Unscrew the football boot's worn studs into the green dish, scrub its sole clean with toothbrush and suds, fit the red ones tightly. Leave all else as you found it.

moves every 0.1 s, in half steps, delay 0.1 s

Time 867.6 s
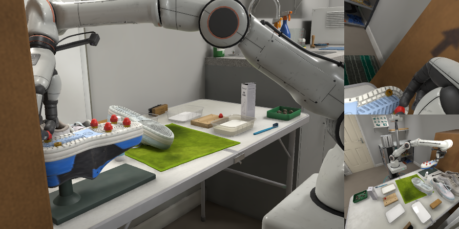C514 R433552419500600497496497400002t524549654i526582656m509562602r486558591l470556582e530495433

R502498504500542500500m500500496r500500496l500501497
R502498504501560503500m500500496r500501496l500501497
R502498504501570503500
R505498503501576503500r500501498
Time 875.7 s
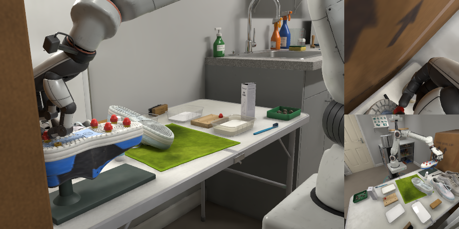C514 R434551420496600502411496545001t525549655i526581657m509562597r486559586l470557578e569466417

R502500501501502498500
hold
hold
Ri500497498m500500501
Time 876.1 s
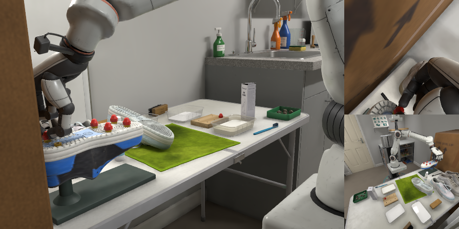C514 R434551420497600502413496550001t525549655i526581657m509562597r486559586l470557578e568466416

R502498501500496500500t500502499i500499499
R502494501500478500500t500499500i500501500m500500499
R500492500500460500500m500500499
R500490500500452500500t500497500i500502500
R500490500497452501500t500496500i499505500m500500502r500500501l500500501
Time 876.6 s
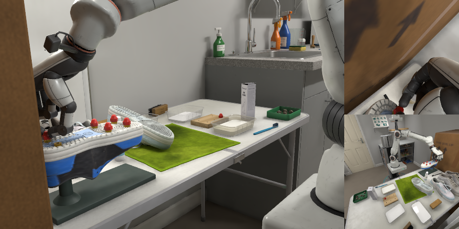C514 R434551420497600502405497531002t525548654i526582657m509562596r486559586l470557578e570465418

R501492503497454501500i499506500m500500503r500500503l500500502
R501494503499456502500t500499500m500499505l501498504
R499496502499458502500m500499505r500500503l501498504
R500498500497456501500i500500499m500500503r500500503l500500503
